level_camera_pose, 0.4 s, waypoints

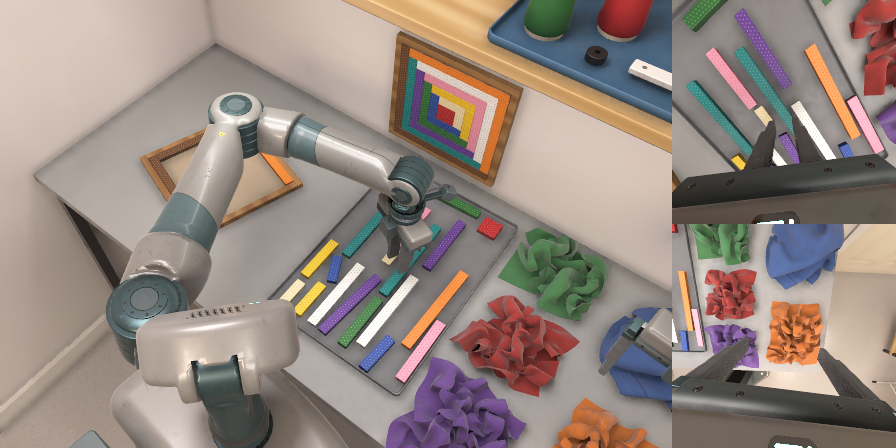R 452 891 329, 0 100 0, 72 0 -70, 128. L 122 1106 705, -1 100 0, 45 0 -89, 31. Camera 1172, -1 81 59, 100 1 0
R613723332500600500572500430128 L530776426499600500545500411031

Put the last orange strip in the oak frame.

L550780405500600500577500436031
